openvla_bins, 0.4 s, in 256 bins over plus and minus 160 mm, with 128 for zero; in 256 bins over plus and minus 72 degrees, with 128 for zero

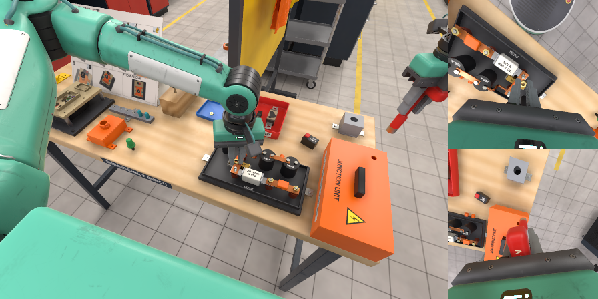R 431 -96 504, 1 64 77, 100 -4 3, 21. L 31 24 566, 0 64 77, -100 5 -5, 12. Base. Camera 543, 0 -64 -77

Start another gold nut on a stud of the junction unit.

128 128 128 128 128 128 0 128 130 130 128 127 127 0 128 128 128
